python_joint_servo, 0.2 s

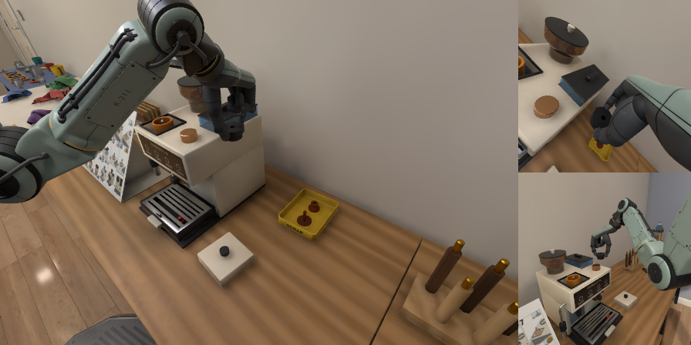R joints 48 16 112 30 -98 -38, 506 -306 1045, 5 0 -100, 100 3 5, 28, tips 19 24 149, 19 87 150, 8 54 76, -13 52 68. Torso joints 757. Camera 82 -630 1309, 68 42 -60, 49 -87 -6
arm.servo_j([0.842, 0.273, 1.954, 0.516, -1.713, -0.662])
arm.gripper.move(0.028)
arm.move_thumb(0.019, 0.024, 0.149)
arm.move_index(0.019, 0.087, 0.150)
arm.move_middle(0.008, 0.054, 0.076)
arm.move_ring(-0.013, 0.052, 0.068)
torso.move(0.757)

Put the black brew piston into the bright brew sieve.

arm.servo_j([0.833, 0.250, 2.121, 0.510, -1.833, -0.552])
arm.gripper.move(0.012)
arm.move_thumb(0.020, 0.044, 0.145)
arm.move_index(0.022, 0.068, 0.146)
arm.move_ring(-0.013, 0.051, 0.068)
